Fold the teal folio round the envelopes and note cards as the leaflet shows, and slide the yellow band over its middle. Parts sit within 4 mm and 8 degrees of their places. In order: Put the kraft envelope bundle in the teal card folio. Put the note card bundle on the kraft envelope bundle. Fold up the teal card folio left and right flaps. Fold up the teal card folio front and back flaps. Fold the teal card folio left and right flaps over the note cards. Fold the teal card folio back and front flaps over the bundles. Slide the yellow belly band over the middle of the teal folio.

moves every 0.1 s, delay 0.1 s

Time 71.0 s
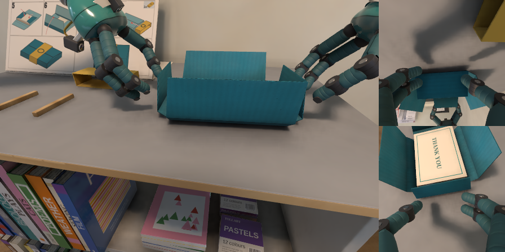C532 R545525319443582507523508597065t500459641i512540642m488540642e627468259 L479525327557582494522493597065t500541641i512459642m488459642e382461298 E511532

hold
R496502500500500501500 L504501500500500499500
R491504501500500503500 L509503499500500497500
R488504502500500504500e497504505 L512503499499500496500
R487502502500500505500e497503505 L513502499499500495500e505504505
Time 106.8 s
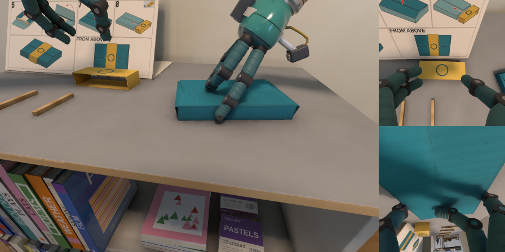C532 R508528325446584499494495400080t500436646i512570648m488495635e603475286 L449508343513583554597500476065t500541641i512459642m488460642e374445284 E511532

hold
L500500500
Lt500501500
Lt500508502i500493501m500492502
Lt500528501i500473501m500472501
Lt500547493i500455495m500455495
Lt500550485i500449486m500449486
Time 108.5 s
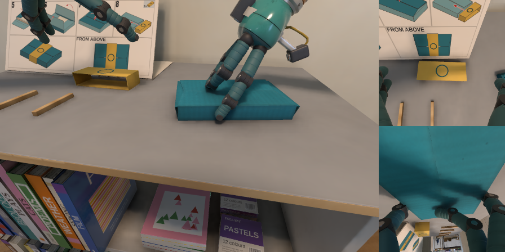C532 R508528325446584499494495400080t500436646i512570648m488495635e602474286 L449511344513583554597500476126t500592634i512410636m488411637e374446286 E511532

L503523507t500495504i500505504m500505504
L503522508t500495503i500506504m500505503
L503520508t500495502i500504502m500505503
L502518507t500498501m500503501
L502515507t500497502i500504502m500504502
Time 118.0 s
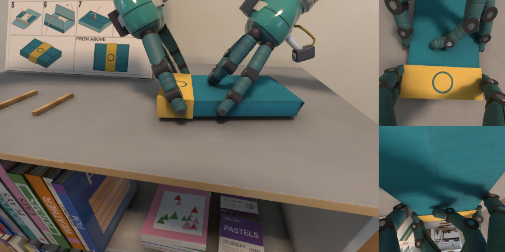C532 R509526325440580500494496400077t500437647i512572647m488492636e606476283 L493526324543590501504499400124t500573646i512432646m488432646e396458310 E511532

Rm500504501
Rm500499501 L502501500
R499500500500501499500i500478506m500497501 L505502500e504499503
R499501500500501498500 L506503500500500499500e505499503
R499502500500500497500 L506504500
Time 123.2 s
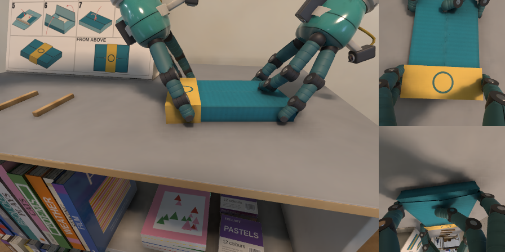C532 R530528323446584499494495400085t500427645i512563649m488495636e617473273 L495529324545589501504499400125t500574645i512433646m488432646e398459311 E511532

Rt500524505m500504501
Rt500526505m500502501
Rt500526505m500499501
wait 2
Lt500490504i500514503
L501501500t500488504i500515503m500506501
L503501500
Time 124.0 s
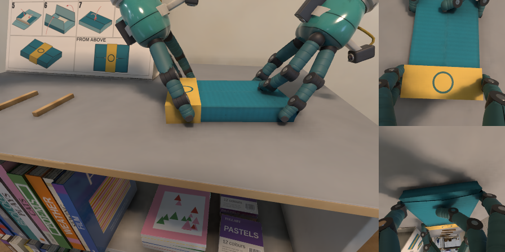C532 R530528324446584499494495400083t500432646i512566648m488497637e617472273 L495529324545589501504499400125t500574646i512433646m488432646e398459311 E511532

L507501500i500516503
L512501500
L516501501
L519501501
L520501501
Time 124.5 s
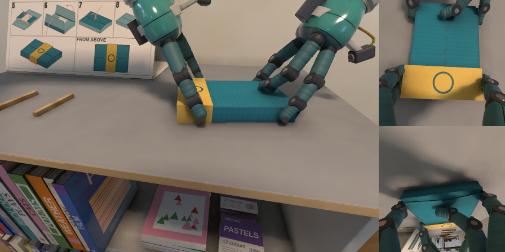C532 R531528324446584500494495400082t500433647i512567648m488496636e617472273 L500529324545589501504499400124t500574646i512433646m488433646e402460313 E511532

L520501501500500501500
L520500501
L521500501
L520501501
L517501501
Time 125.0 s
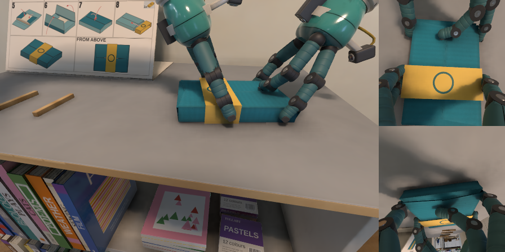C532 R531528324447584500494495400082t500433647i512567648m488496636e617472273 L511529324544590501503499400124t500574645i512434646m488433646e411462318 E511532

L514500501499500501500
L510501501
L507501500
hold
L504501501
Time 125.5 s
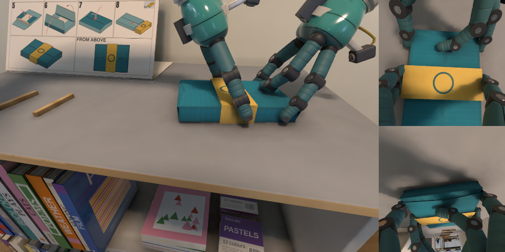C532 R531528324447585499494496400082t500433647i512567648m488496636e617472273 L515529324544590500503499400124t500574645i512434646m488433646e417463320 E511532

hold
hold
Rt500506503i500503500m500498499
Rt500499501i500502500m500497499
Rt500501502m500496499
Rt500500501i500501500
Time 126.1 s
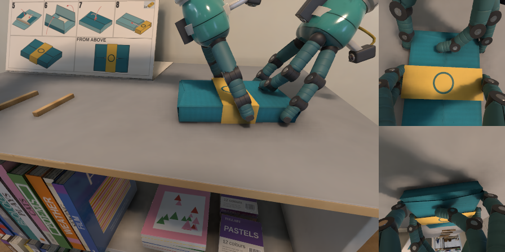C532 R531528324447585499494496400084t500431647i512570648m488495636e617472273 L516529324544590500503499400124t500574645i512434647m488433646e417463320 E511532

Rt500500501i500503500
Rt500497500i500505499m500501502 L501501501500500500500
Rt500495499m500504503
hold
Rt500487493m500504502 Lt500489504
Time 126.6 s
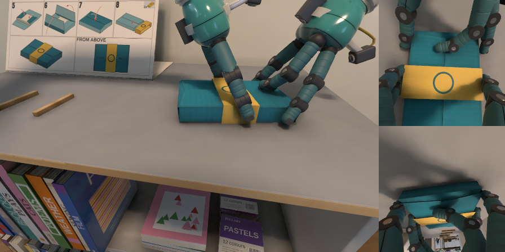C532 R531528323447585499494495400091t500425646i512574647m488492635e617473273 L516529324544590500503499400124t500574645i512434647m488433646e417463320 E511532

Rt500486491m500507503
Rt500489494m500510505
Rt500498499m500512507
R500501499t500503502m500514508
R500497499t500504503
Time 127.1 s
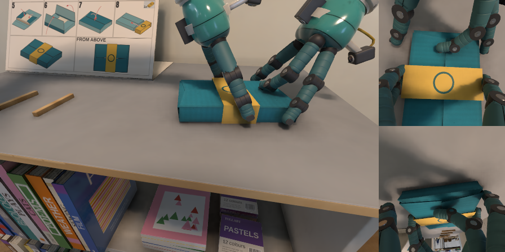C532 R531529323447585499494495400106t500411638i512575647m488494634e617473273 L516529324544590500503499400125t500575645i512434647m488433646e417463320 E511532

R499492499m500510507
R499485498m500505505e502488500
R502480495m500498501e504486497 Le502496501
R508484485t500501500i500501499m500492496
R512491475m500492495
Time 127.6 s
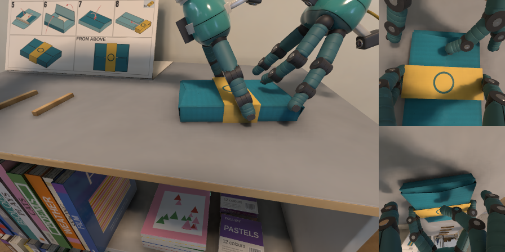C532 R531522322447585498494494400107t500415641i512575647m488503642e618468273 L516528324544590500503499400125t500575645i512434647m488433646e417462320 E511532

R516497467
R518500464t500499499
R516506468m500499499
R511511475t500498499m500499499
R504516485
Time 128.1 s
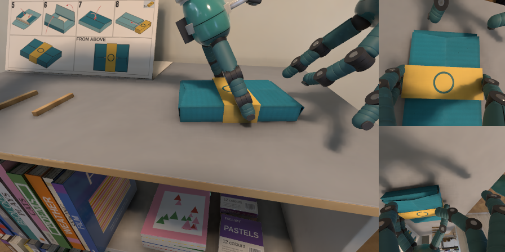C532 R539521306447585499494495400103t500415641i512575646m488495637e627464259 L516528324544590501503499400124t500575645i512434647m488433646e417461320 E511532

R497518493
R492514497e497505506
R490506499
R492501500t500499500
R495501500t500500501
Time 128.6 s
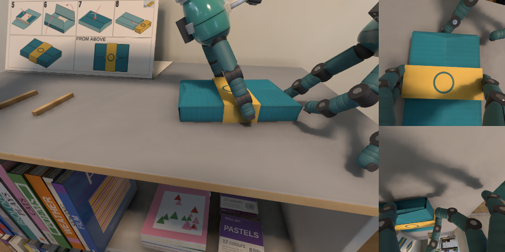C532 R538528302447585498494494400105t500413640i512576646m488495636e628466258 L516528324544590501503499400124t500575645i512434647m488433646e418461320 E511532

Rt500503502
Rt500505503
R499500500t500504502
Rt500501501
Rt500499499
R502498500
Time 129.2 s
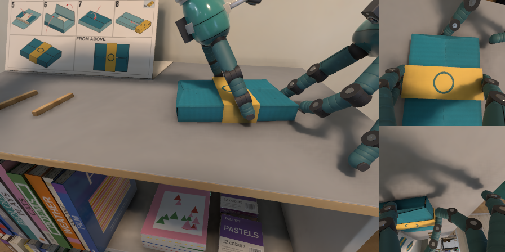C532 R537528302447585499493495400105t500414640i512576646m488495636e627467259 L516528324544590500503499400124t500575645i512434647m488433646e417461320 E511532

R504495501t500499499
R504489505
R502485510
R497486518t500501501
R492492524
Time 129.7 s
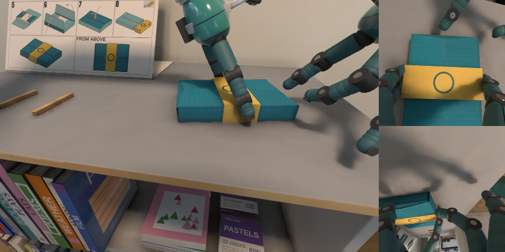C532 R538523304447585499494494400106t500412639i512576646m488495636e628465259 L516528324544590501503499400124t500575645i512434647m488433646e417461320 E511532

R490496529
R489498531t500501501e484503524
R490500529
R491502524
R494505515t500501501
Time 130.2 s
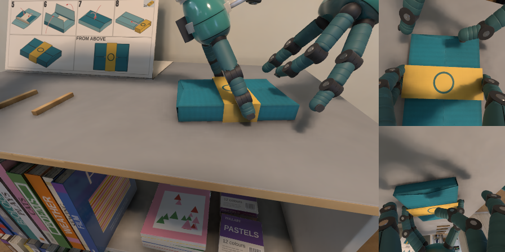C532 R533521318447585498494494400105t500413640i512576646m488495636e620467270 L516528324544590501503499400124t500575645i512434647m488433646e417461320 E511532

R497508507
R499510502t500501500
R500511500
R500511500
R499510500
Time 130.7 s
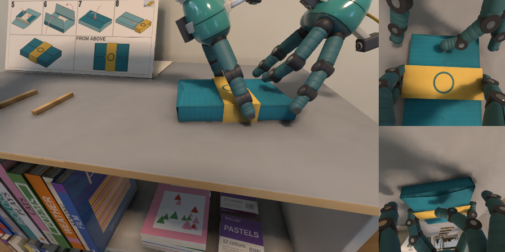C532 R531525322447585498494494400103t500415641i512576646m488495636e617470273 L516528324544590501503499400124t500575645i512434647m488433646e417461320 E511532

R499508500t500499500
R500506500
R500504500
Rm500501502
Rm500502504
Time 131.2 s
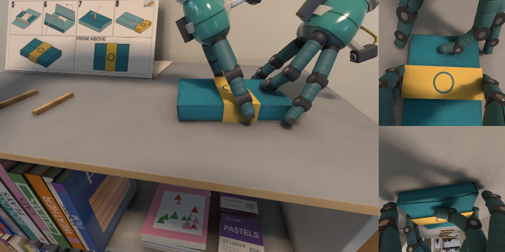C532 R530528323446584498494494400104t500414640i512576646m488494635e617472273 L516528325544590500503499400124t500575645i512434647m488433646e417461320 E511532

Rm500503505
Rt500505503i500498500
Rt500502500i500494501m500505505
R500504500t500504502i500483505m500506505
Rt500504502i500482505m500508505
Rt500509504i500484504m500509505
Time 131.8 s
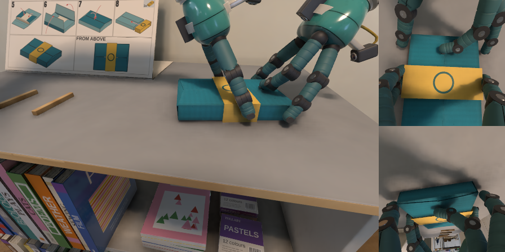C532 R530528323446584499494495400097t500417642i512569648m488493636e617472273 L516528325544590500503499400124t500575645i512434647m488433646e417461320 E511532

Ri500489502m500510505
Rt500506502i500486502
Rt500506501i500485502m500510505
Rt500507502
Rt500510503m500509506
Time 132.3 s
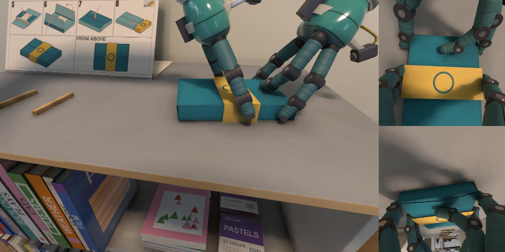C532 R530528323446584499494495400088t500423644i512561650m488495636e617472273 L516528325544590500503499400124t500575645i512434647m488433646e418461320 E511532

Rt500516505m500507506
Rt500520505m500505505
hold
Rm500497500
Rt500524505m500496499
Rt500527506 L499500500
Ri500482503m500498501 L497500500
Rt500523505i500479503m500501502 L496500501
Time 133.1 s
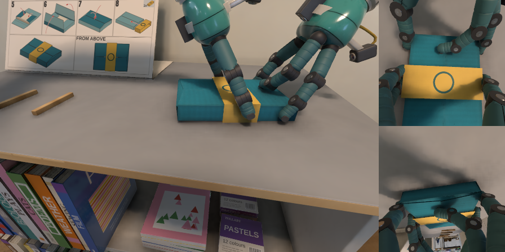C532 R530528323446584499494495400083t500430645i512565649m488494635e617472273 L516528324544590500503498400125t500575645i512434647m488433646e417461320 E511532

Rt500521504i500476504m500503503 L496500501
hold
hold
hold
L497501502
L496501502
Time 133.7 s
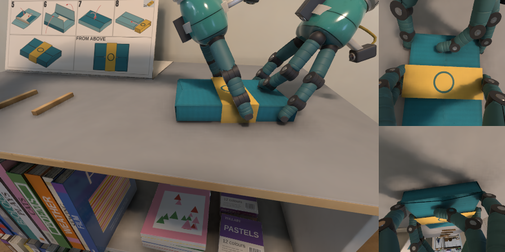C532 R530528323446584500493495400081t500432646i512566649m488493635e617472273 L515528324544590500503499400124t500575645i512434647m488433646e416461320 E511532

L494501502
L493501501
L494501501
L495501502
hold
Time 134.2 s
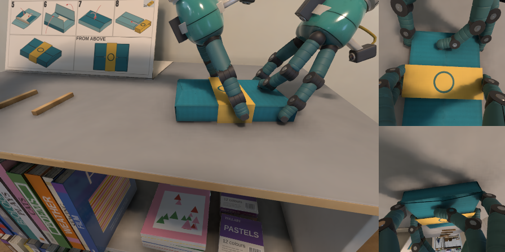C532 R530528323446584500493495400081t500432646i512567649m488494635e617472273 L514528324544590500503499400124t500575645i512434647m488434646e415461319 E511532

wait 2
L498501502
L499501502
L501500502
L502500502
L503501502
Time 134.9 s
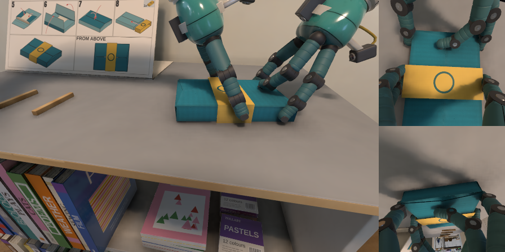C532 R530528323446584500493495400081t500432646i512567649m488494635e617472273 L514528324544590500503499400124t500575645i512435647m488434646e415461319 E511532

L504501502
hold
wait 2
L503501502
L504501502
hold
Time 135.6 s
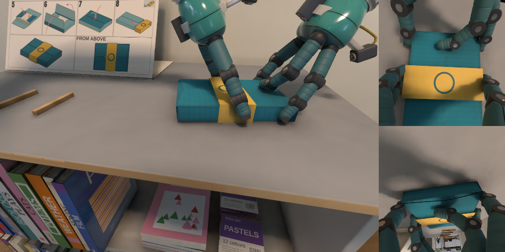C532 R530528323446584500493495400081t500432646i512567649m488493635e617472273 L514528324544590500503499400125t500576645i512435647m488434646e416461320 E511532

L505501502
hold
hold
hold
L500500500
hold
